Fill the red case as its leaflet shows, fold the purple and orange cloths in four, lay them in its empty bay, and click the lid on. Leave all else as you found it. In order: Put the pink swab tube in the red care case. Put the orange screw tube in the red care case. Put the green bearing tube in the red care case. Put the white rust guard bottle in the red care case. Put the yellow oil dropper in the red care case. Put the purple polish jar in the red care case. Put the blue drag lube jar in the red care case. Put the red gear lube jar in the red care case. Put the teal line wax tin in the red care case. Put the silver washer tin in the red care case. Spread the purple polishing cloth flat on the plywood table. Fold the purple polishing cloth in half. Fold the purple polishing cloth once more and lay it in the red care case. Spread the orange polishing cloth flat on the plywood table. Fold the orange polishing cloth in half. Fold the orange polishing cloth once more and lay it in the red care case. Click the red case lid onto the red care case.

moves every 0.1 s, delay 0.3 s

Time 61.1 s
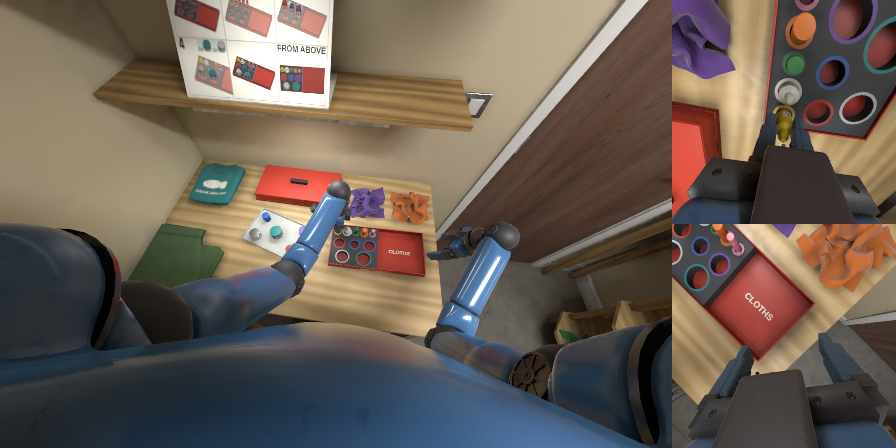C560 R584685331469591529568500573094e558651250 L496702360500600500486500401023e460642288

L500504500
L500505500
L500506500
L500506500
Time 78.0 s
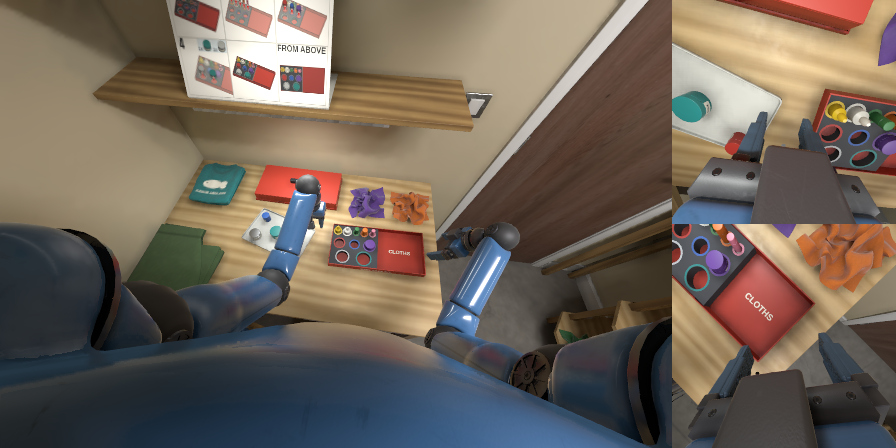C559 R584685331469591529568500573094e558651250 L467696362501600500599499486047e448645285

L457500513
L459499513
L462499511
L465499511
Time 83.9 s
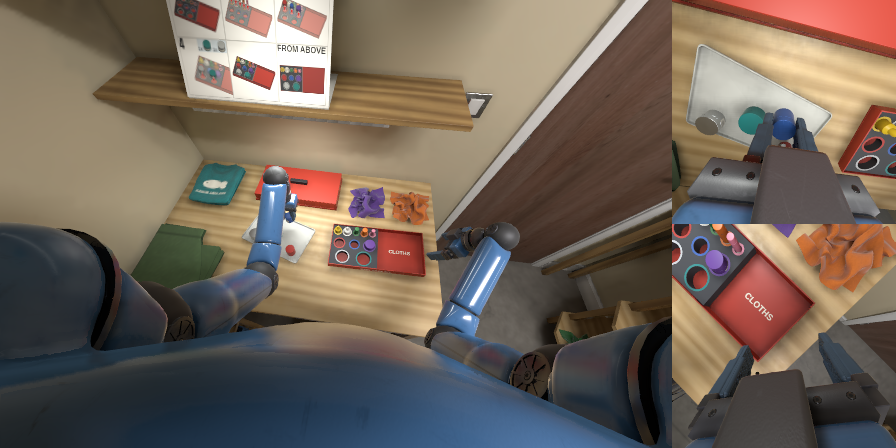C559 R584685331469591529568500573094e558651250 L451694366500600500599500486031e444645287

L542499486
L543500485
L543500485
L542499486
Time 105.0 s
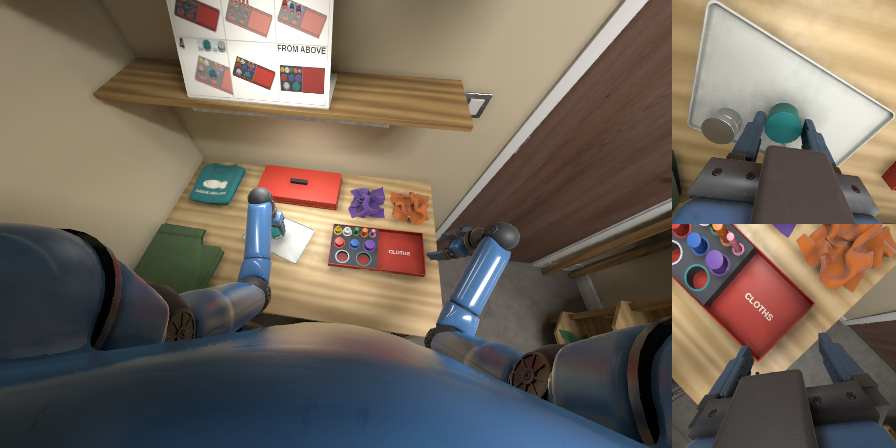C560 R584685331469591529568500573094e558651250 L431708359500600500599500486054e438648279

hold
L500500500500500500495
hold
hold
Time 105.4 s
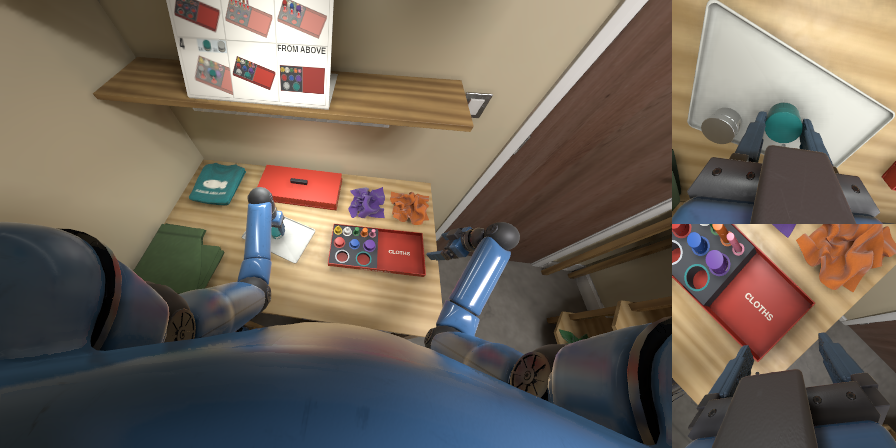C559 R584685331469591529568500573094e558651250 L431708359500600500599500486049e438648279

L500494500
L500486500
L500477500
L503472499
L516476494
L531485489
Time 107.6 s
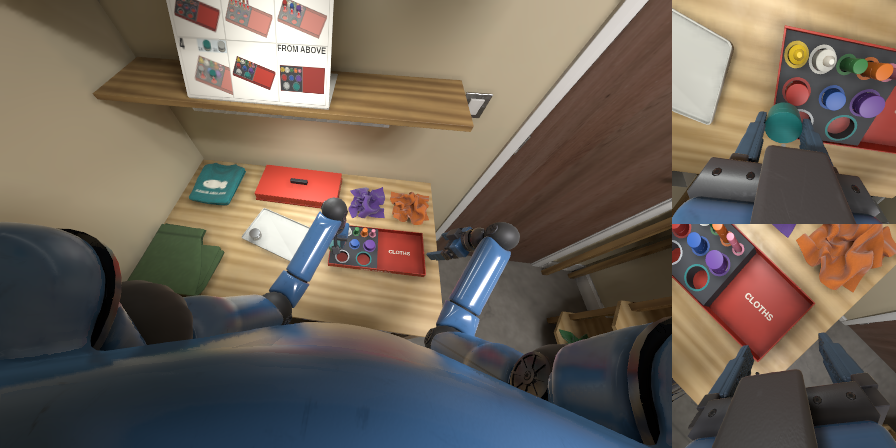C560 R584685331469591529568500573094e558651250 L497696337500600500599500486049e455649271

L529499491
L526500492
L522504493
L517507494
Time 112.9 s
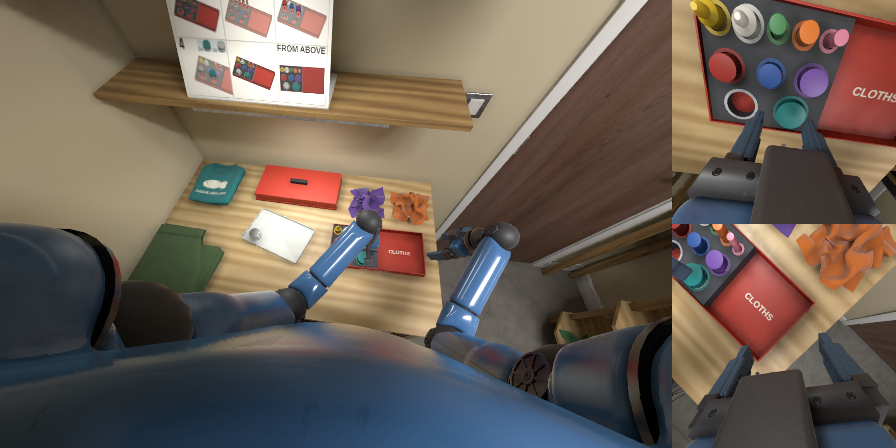C559 R584685331469591529568500573094e558651250 L513698331500600500599500486056e459648271

L455501511
L455500511
L455500511
L456499511
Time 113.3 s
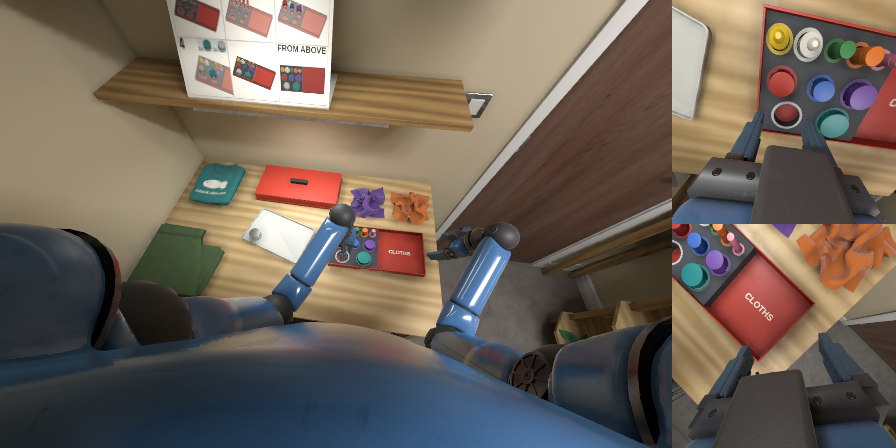C560 R584685331469591529568500573094e558651250 L493698336501600500599499486056e451650268

L455500511
L455500511
L455500510
L455500511
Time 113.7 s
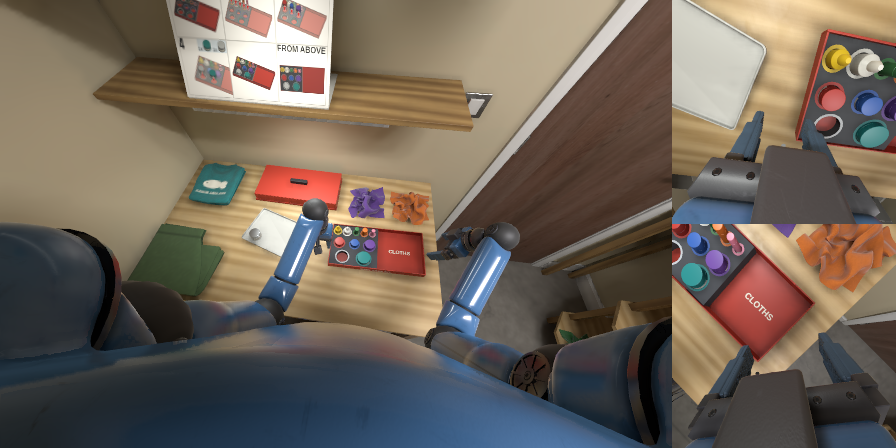C559 R584685331469591529568500573094e558651250 L474698341501600500599499486056e446651266

L455500511
L455499511
L456499511
L457500511
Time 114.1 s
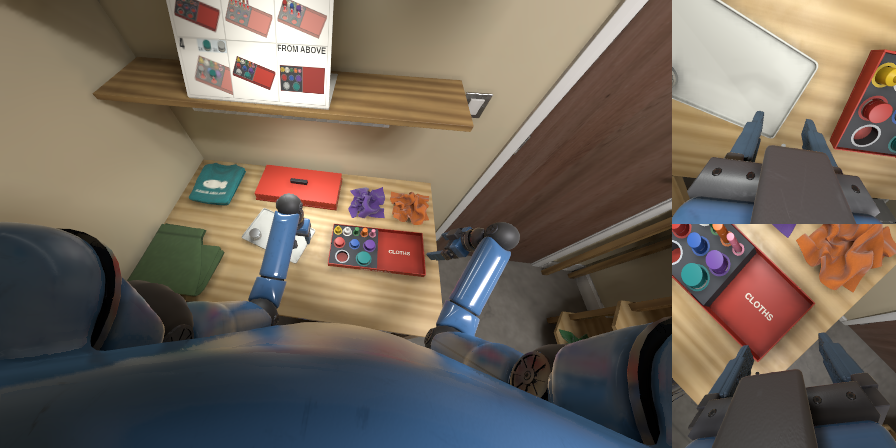C559 R584685331469591529568500573094e558651250 L454698346501600500599499486056e443651267

L459500510
L462500509
L466499509
L469499507
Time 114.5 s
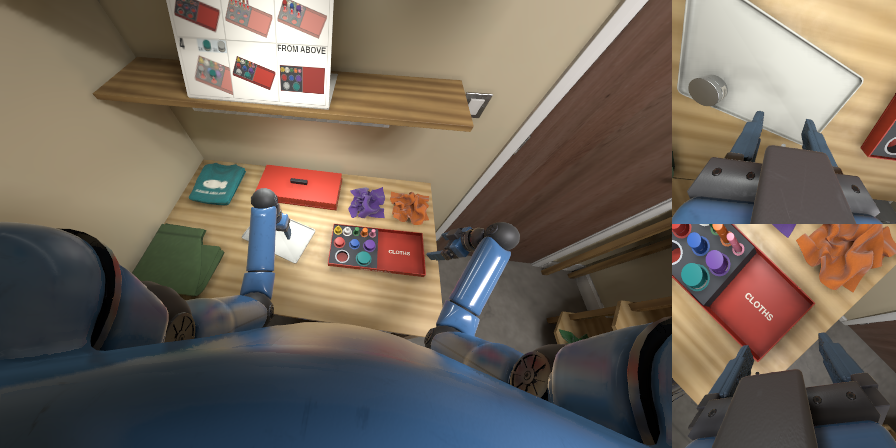C559 R584685331469591529568500573094e558651250 L434698350501600500599499486056e439650272

L472499507500500501503
L476500506
L479500505
L482501504
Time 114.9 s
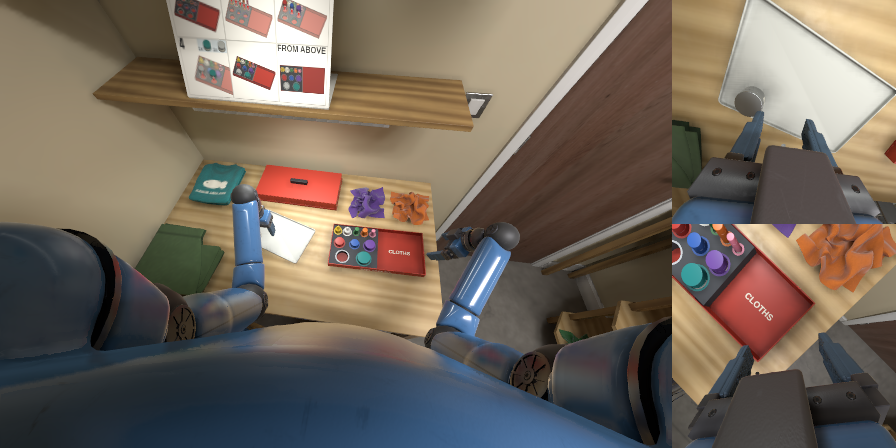C560 R584685331469591529568500573094e558651249 L420698354500600500599500486056e435648277

L486503503
L490504503
L495505501
L498503500
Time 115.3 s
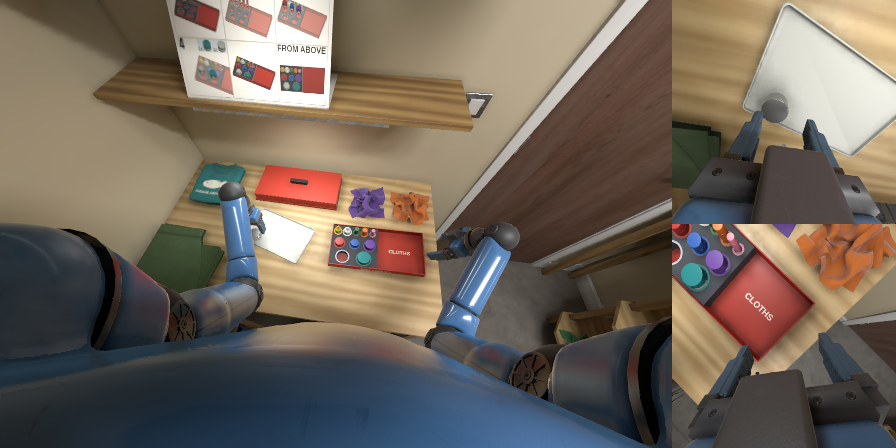C560 R584685331469591529568500573094e558651249 L411699356500600500599500486059e432647280

hold
hold
L500504500
L500509500
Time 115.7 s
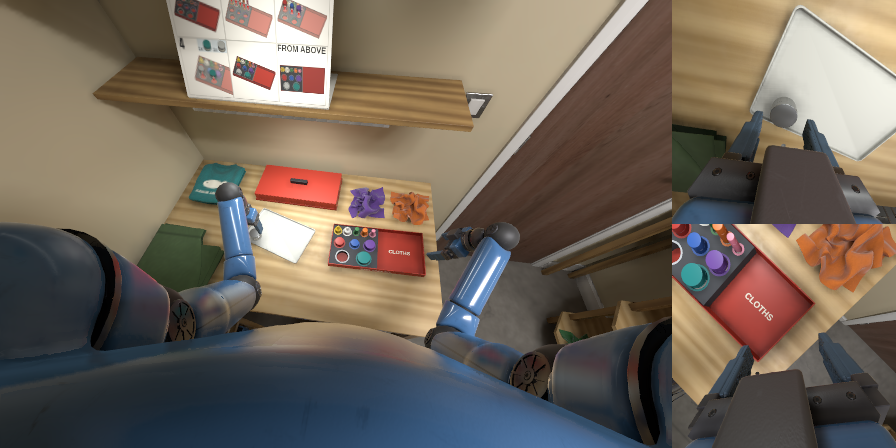C560 R584685331469591529568500573094e558651249 L409700357500600500599500486059e432647280

L500511499
L500512499
L500512500
L500509500
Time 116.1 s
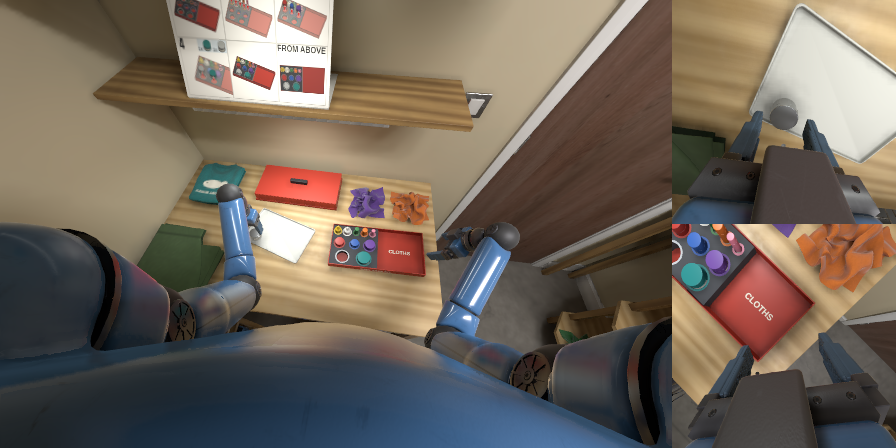C559 R584685331469591529568500573094e558651250 L409703357500600500599500486059e432647280

L500507500
L500505500
hold
hold
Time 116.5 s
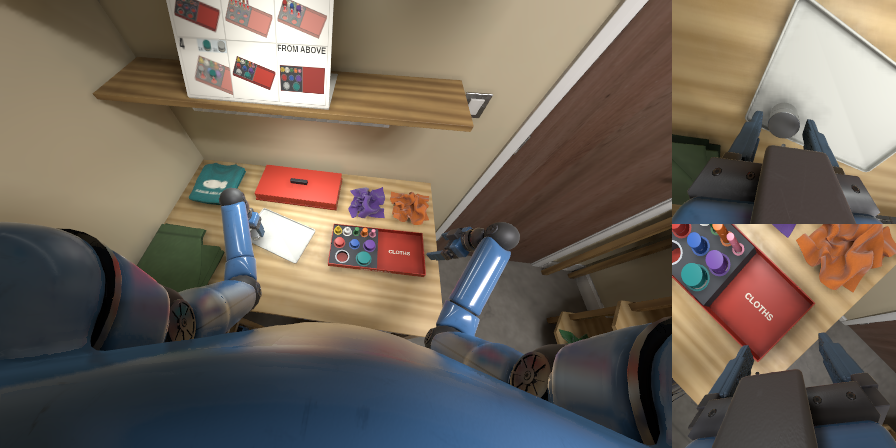C560 R584685331469591529568500573094e558651250 L409707357500600500599500486059e432647280

L500500499
hold
hold
hold
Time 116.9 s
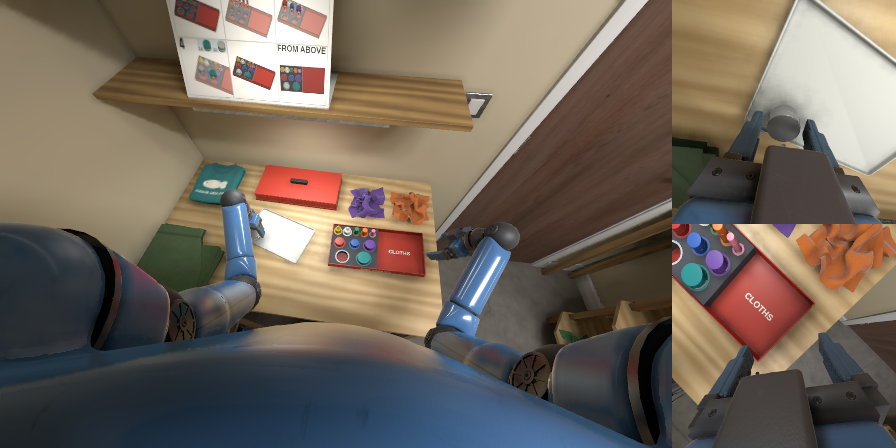C560 R584685331469591529568500573094e558651249 L409709357500600500599500486059e432647280

L500500500500500500495
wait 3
L500499500500500500495
hold
L500500500500500500495
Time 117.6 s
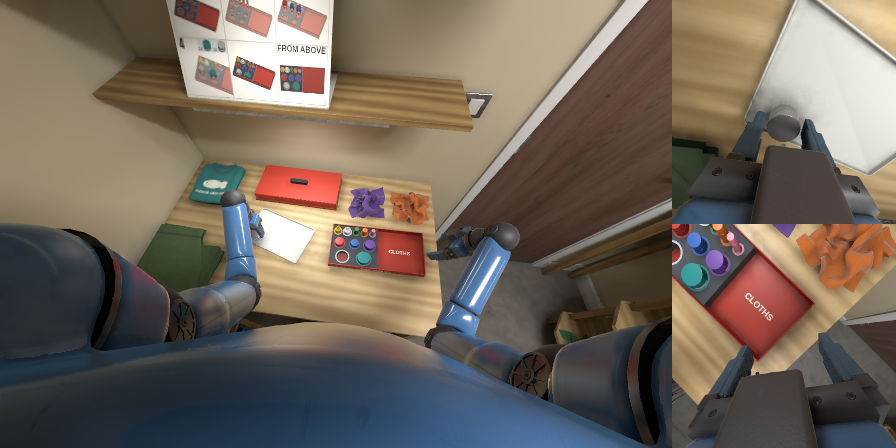C560 R584685331469591529568500573094e558651250 L409709356500600500599500486054e432647280

hold
L500500500500500500495
hold
L500499500500500500495
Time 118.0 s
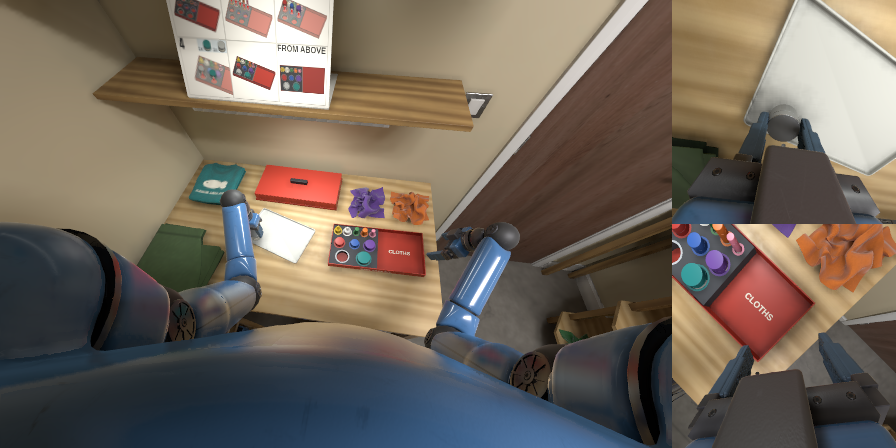C559 R584685331469591529568500573094e558651250 L409709357500600500599500486044e432647280

hold
L500500500500500500504
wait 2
L499492500
L500485499
L504477498
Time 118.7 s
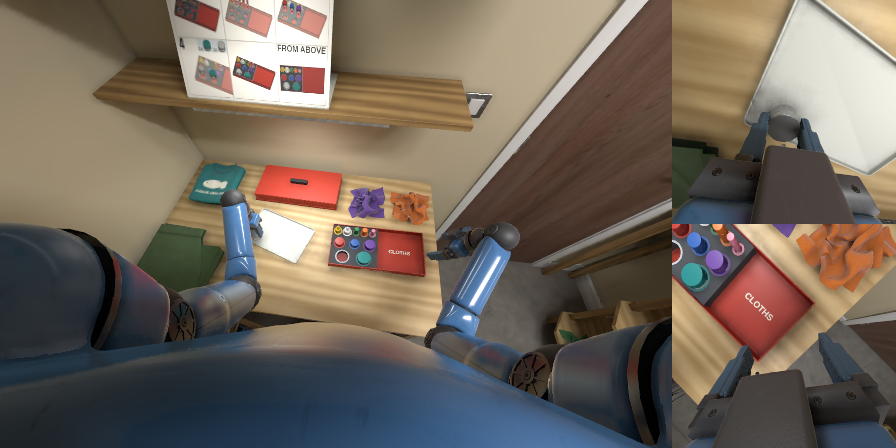C559 R584685331469591529568500573094e558651250 L409709357500600500599500486043e432647280

L510474497
L524482494
L538493490
L545499488
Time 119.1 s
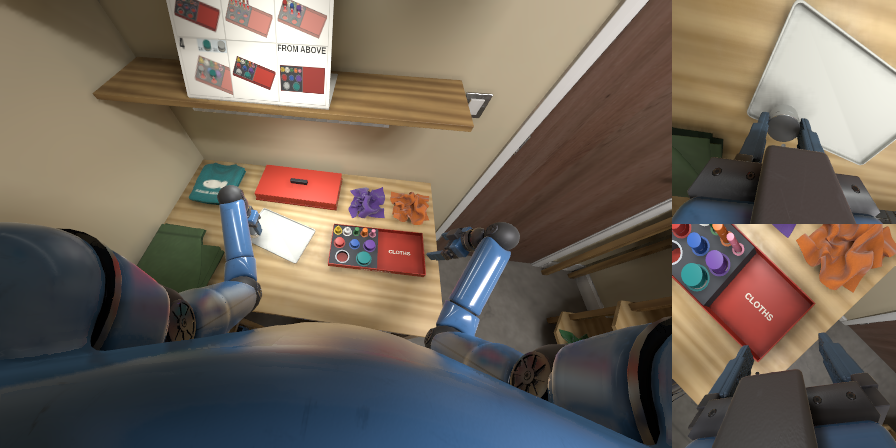C560 R584685331469591529568500573094e558651249 L411700356500600500599500486043e433647279

L546500488
L546500487500500499500
L545500487
L545500488
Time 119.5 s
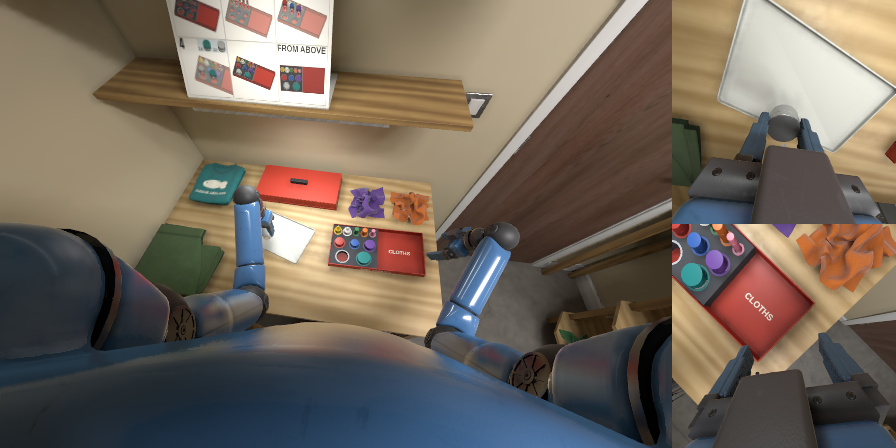C559 R584685331469591529568500573094e558651250 L429698351499600500599501486043e438650273

L545500488
L545500488
L545500488
L545499488
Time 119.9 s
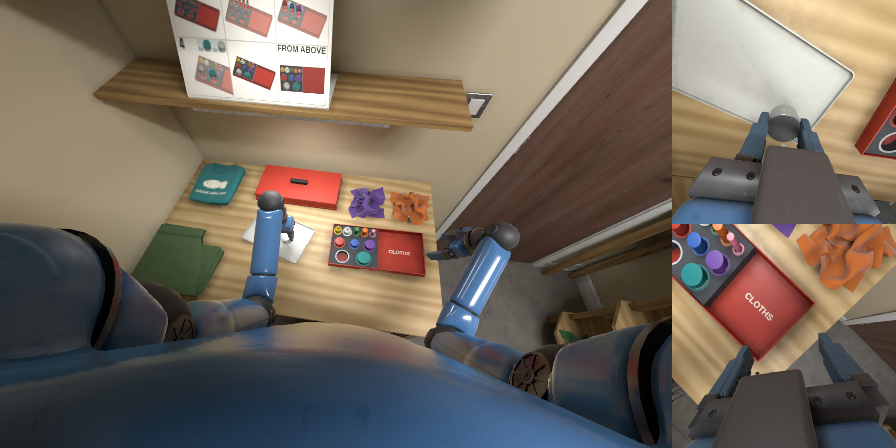C559 R584685331469591529568500573094e558651250 L449698346499600500599501486043e443651267

L545499488
L544500488
L542500489
L539499490
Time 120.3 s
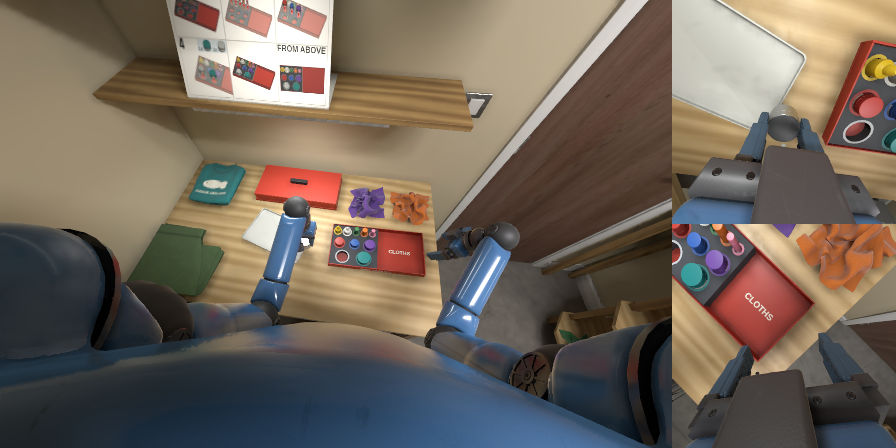C559 R584685331469591529568500573094e558651250 L468698340499600500599501486043e446651265

L535499490
L532500491
L528500492
L525500493
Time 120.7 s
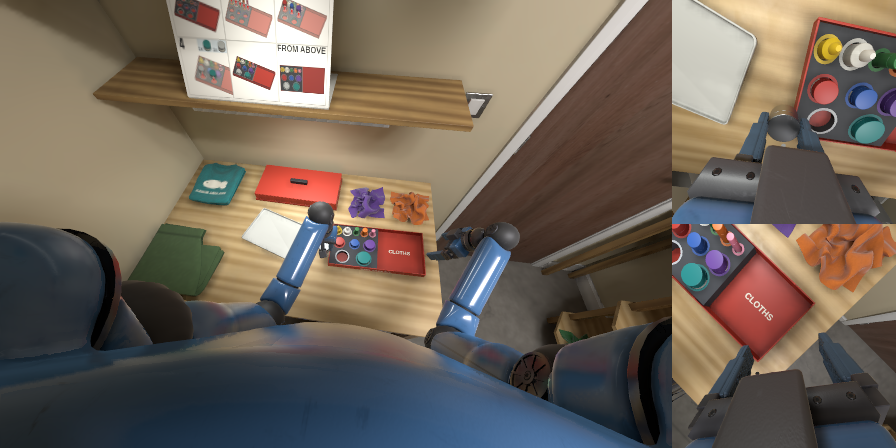C560 R584685331469591529568500573094e558651250 L486698335500600500599500486043e449651265

L522501495
L516505497
L509509497
L504510498
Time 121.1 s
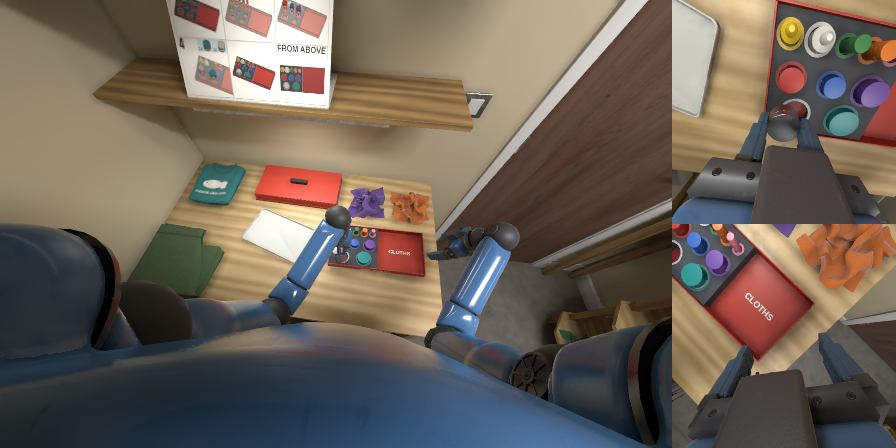C559 R584685331469591529568500573094e558651250 L497698332500600500599500486043e453650267

L501508499
L500504500
hold
hold
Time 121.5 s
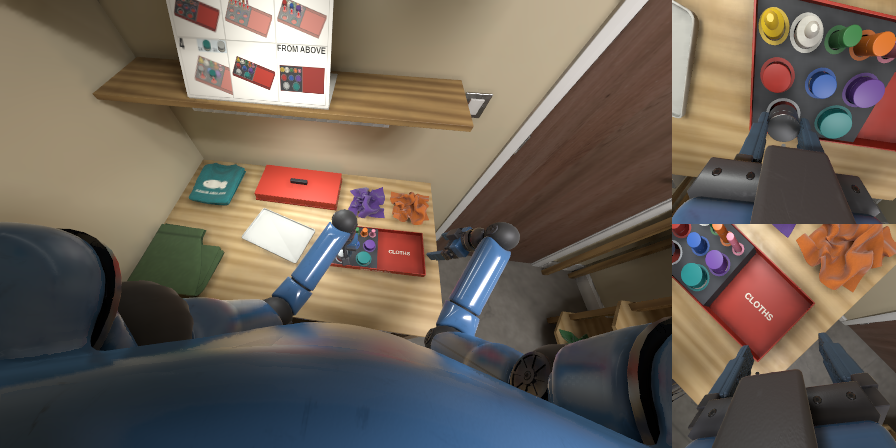C560 R584685331469591529568500573094e558651250 L500702332500600500599500486043e453650267

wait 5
L499501499
hold
L499502499
L500502500
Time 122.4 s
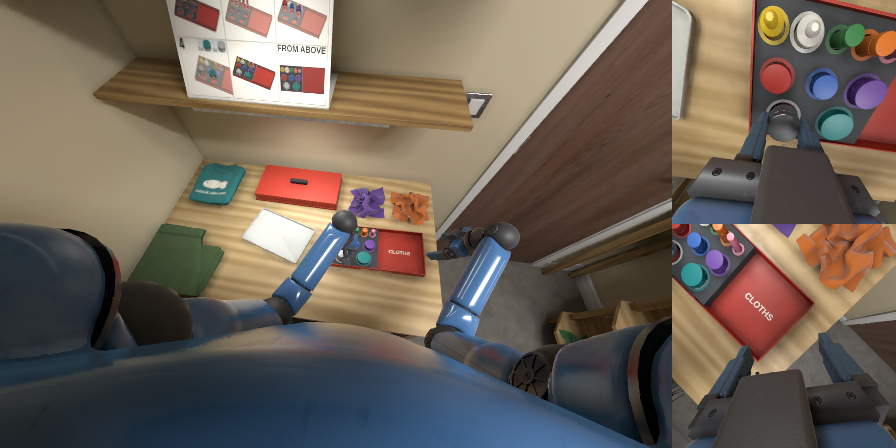C559 R584685331469591529568500573094e558651250 L500703332500600500599500486043e453650267

L500503500
L500504500
L500505499
L500506499
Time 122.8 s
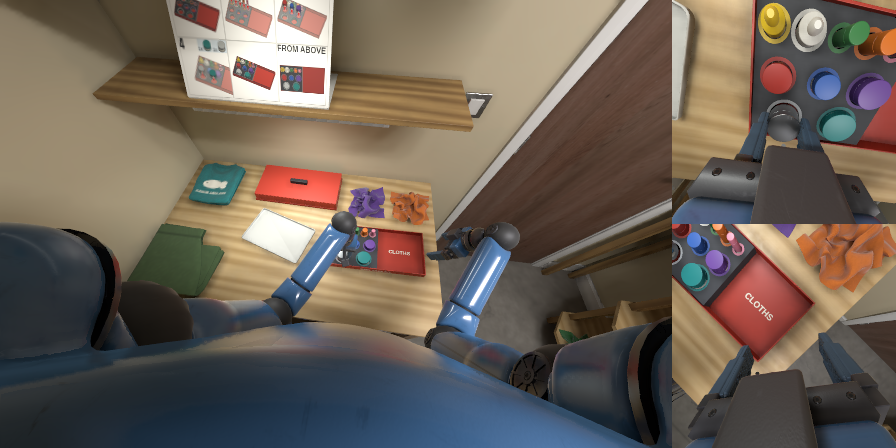C559 R584685331469591529568500573094e558651250 L499704331500600500599500486043e453650267

L500506500
L500505500
L500504500
L500504500
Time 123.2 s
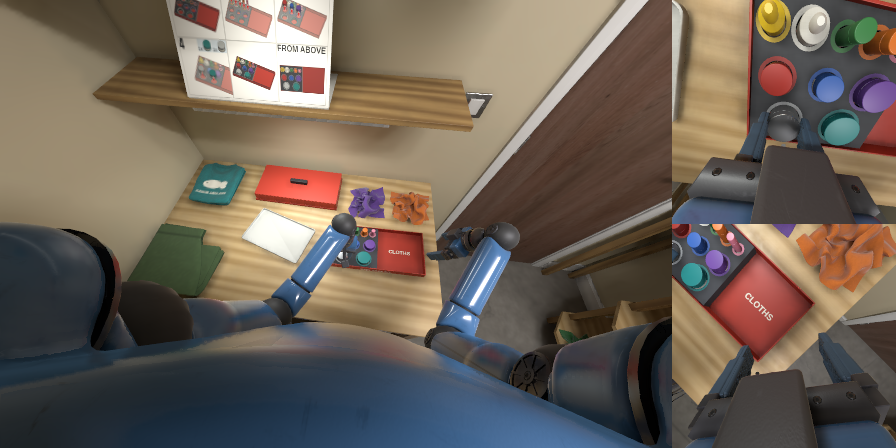C559 R584685331469591529568500573094e558651250 L499707331500600500599500486043e453650266

hold
L500501500
hold
hold
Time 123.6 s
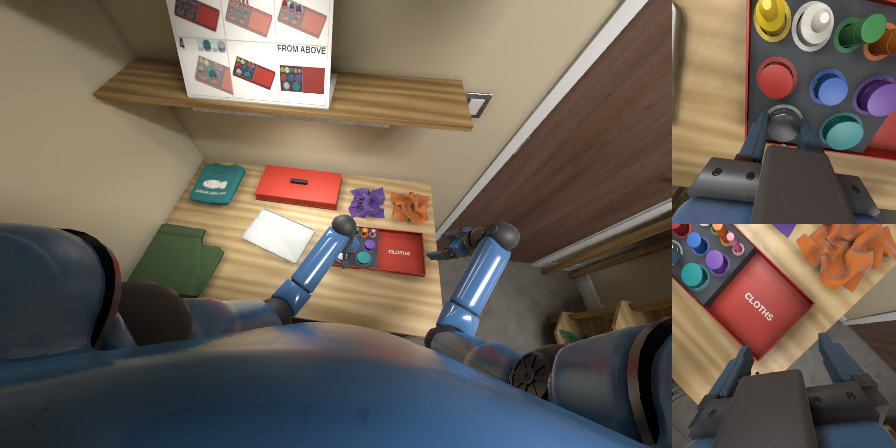C560 R584685331469591529568500573094e558651250 L499708331500600500599500486043e453650266

hold
L500499500500500500510
L500499500500500500507
hold
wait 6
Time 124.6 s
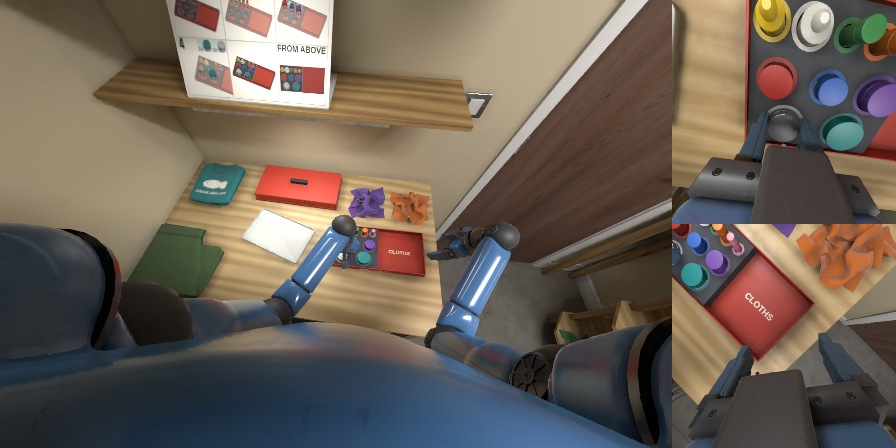C559 R584685331469591529568500573094e558651250 L499708331500600500599500486043e453650266

hold
R498499506499498499500 L500493500
R495499512498496498500 L500485500
R490498520497493497500 L500477501500501500500
R486498525496491495491 L501472505500503500497
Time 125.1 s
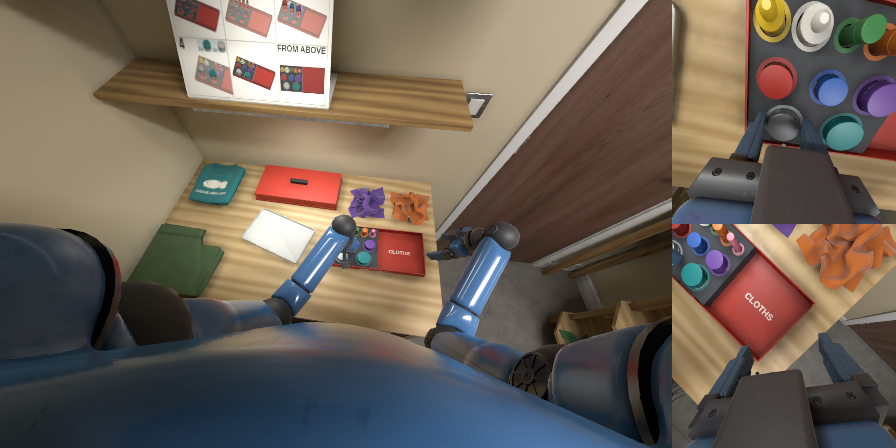C559 R584685331469591529568500573094e559651251 L499708331500600500599500486050e453650266

R482497529495490494500 L503474515500508500500
R480498529496489494483 L505480524500513500500
R480498528497490495500 L506487528500516500497
R481499525497491495492 L507491529500517500494
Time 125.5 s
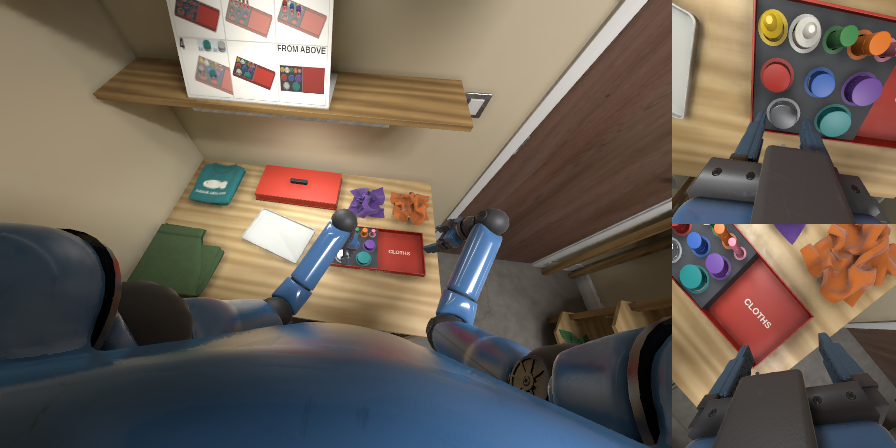C559 R579684341472594521559500580093e561648261 L500698333500600500598500482048e455650270

R481499523497491495500 L507492529500517500500
R480498523498491495492 L507492529500517500500
R480498524498492495500 L507492529500517500500
R481499524498492495492 L506492529500516500495
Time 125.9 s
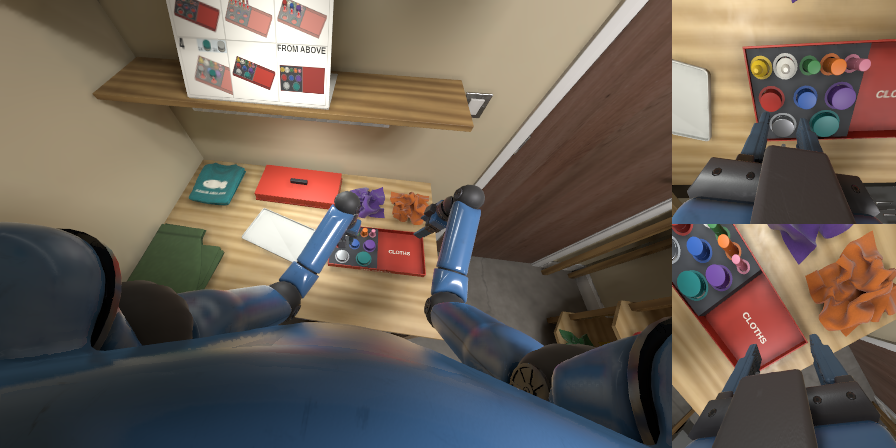C560 R571684352477597511546500589069e560643272 L503692345500600500591500459041e460645280

R481499524499491495500 L506493529501516500500
R481498524499491495492 L507493530501517500497
R482498522499492495500 L507493528500516500500
R483498521499492495494 L506492527500515500500
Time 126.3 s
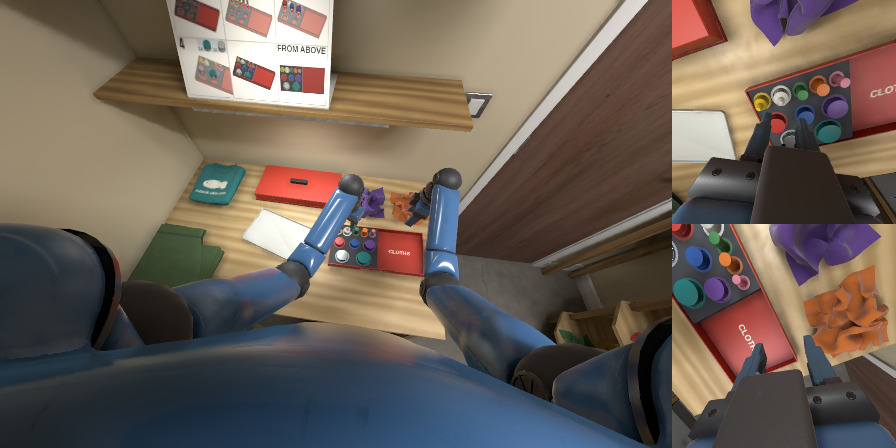C559 R562683363484599506534500594053e556638283 L506689358500600499578500437036e466639291

R484499520499493496500 L505493525501515500500
R485499519499493496495 L505493522501514500496
R486499517500494496500 L505494520500512500500
R488498515500495497496 L505495519500510500500
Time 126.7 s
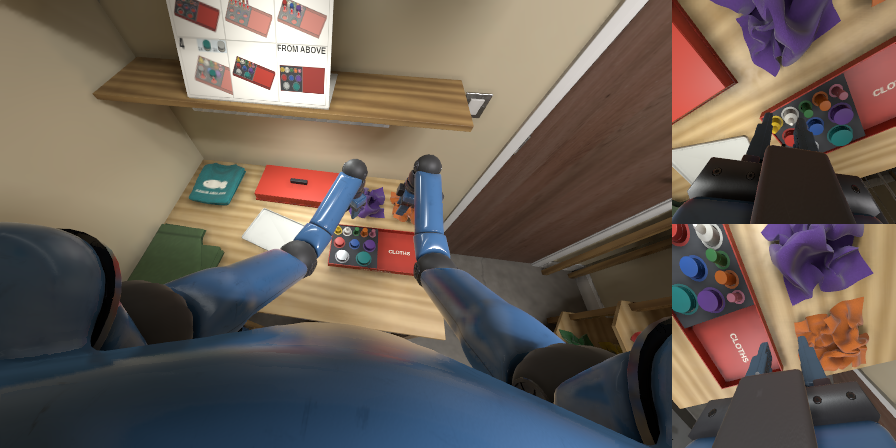C560 R554683373491600502522500597039e552631293 L509686371500600500560500420033e470630302

R490499513500495497500 L504496516501509500500
R492499512500496497500 L503496514501508500500
R492499510500496498500 L502496512500507500500
R493498508500497498496 L502496509500506500497
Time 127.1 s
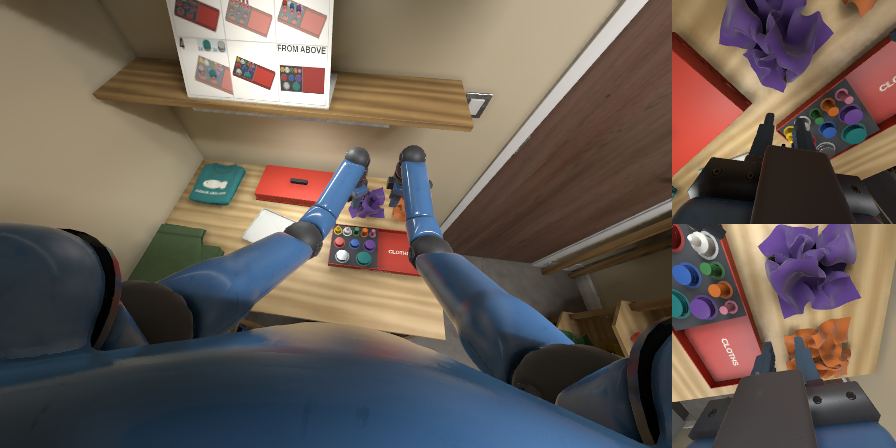C560 R549683380496600500514500599030e549624301 L511684379500600500545500411029e473622310

R495499506500498499500 L502497507500504500497
R497499505501498499500 L502498505500503500497
L501499503
R499500500500500500500
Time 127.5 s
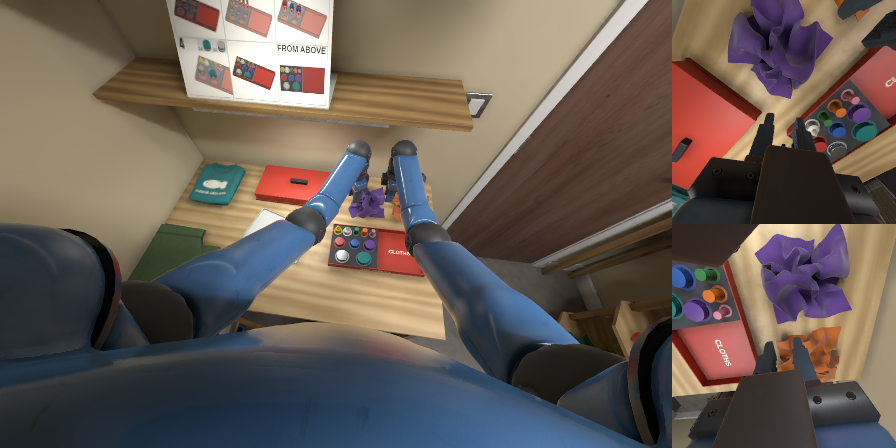C560 R546682384500600500508500600026e547619305 L512683384500600500536500407029e475616314

hold
hold
hold
hold
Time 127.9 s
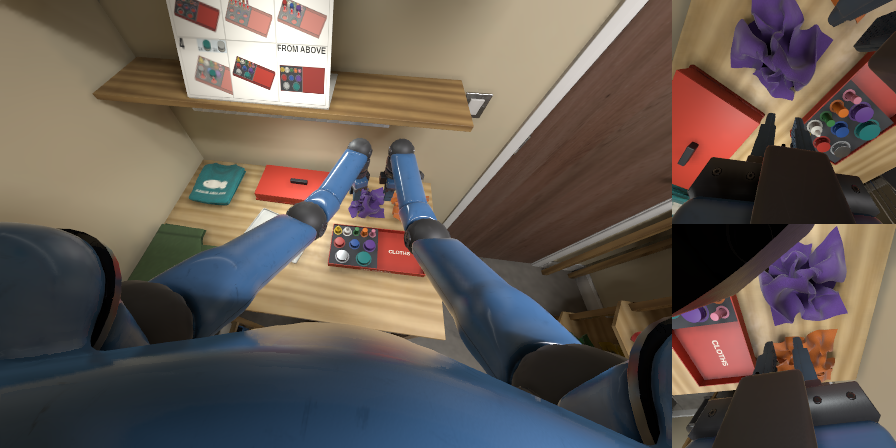C560 R545683385500600500507500600026e546618306 L512682386500600500534500406026e475615315

R500501499 L500502499
R500507499e500508500 L500507499e499509499
R500515500e500516500 L500515500e499518499
R500521500e500521501 L500522500e500522500
R500525501e500520501 L500526501e500521500
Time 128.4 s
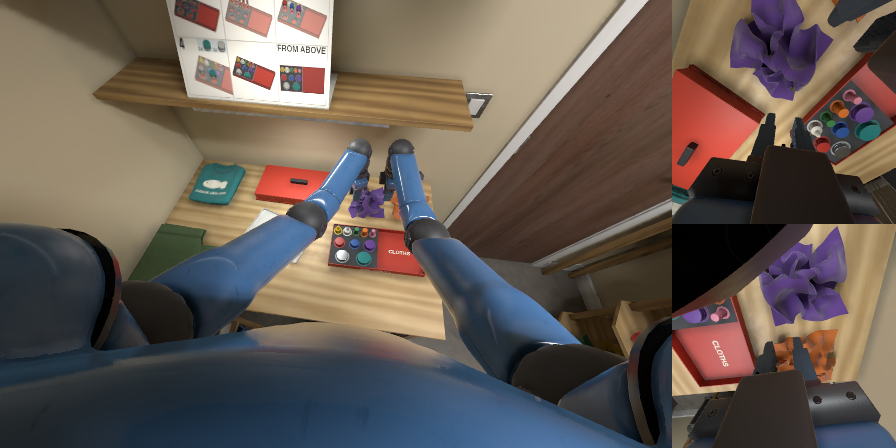C559 R545683385500600500507500600026e547619306 L512683385500600500534500406026e475615315

R500525500e500520501 L500524501e500521500
R500522500e500521500 L500522500e500521500
R500520499e500521500 L500520499e500522499
R500520499e500521500 L500520499e500522499
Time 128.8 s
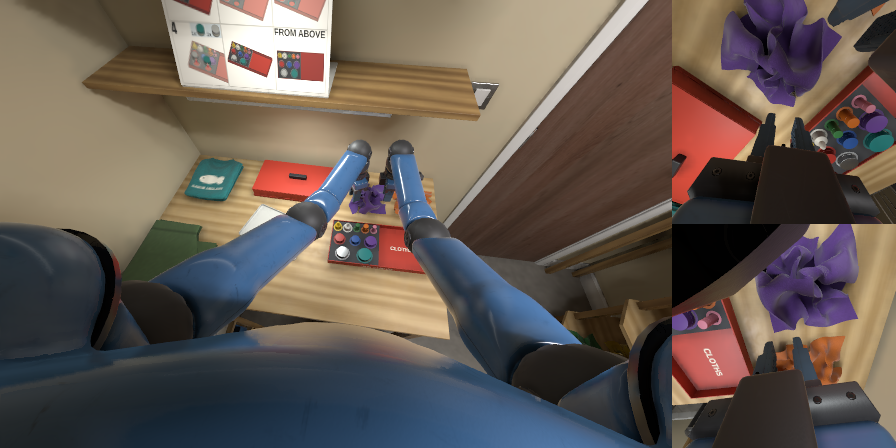C560 R545684385500600500507500600026e546618305 L512684385500600500534500406026e475615315

R500521500e500521500 L500520500e500522500
R500519500e500522500 L500519500e500523499
R500513500e500520499 L500513500e499522499
L500506500
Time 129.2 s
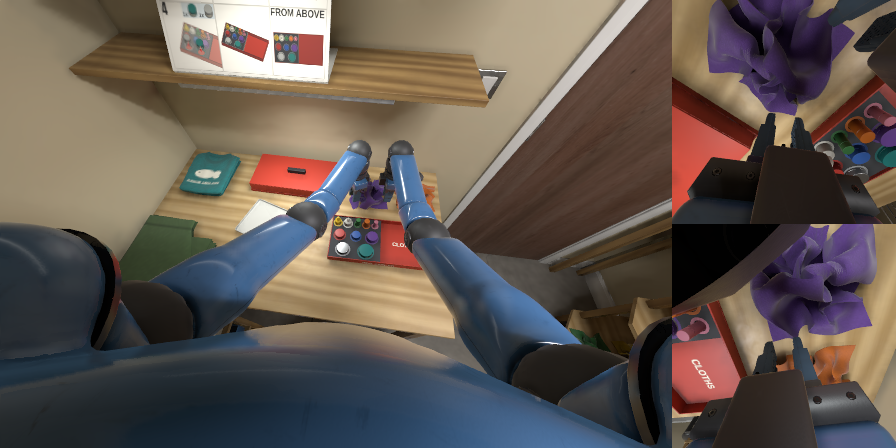C559 R545684385500600500507500600026e547618306 L512684385500600500534500406026e475615315

hold
hold
hold
hold
